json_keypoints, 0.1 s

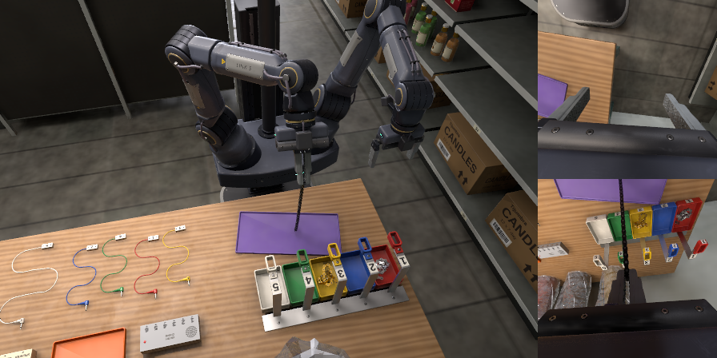R 496 -53 295, 55 -7 -83, 14 99 1, 5. L 388 255 155, 0 0 -100, 0 100 0, 110. Camera 980 -253 937, -61 15 -78, 26 97 -2
{"right": {"points": [430.5, -44.6, 395.1, 494.4, -65.7, 294.9, 497.8, -40.7, 295.1]}, "left": {"points": [388.0, 254.9, 274.7, 387.8, 319.9, 154.7, 387.8, 189.9, 154.7]}}

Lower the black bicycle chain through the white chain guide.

{"right": {"points": [427.5, -44.2, 403.6, 494.3, -62.5, 305.1, 496.9, -42.4, 305.2]}, "left": {"points": [388.0, 254.9, 274.6, 387.9, 320.0, 154.7, 387.8, 190.0, 154.6]}}
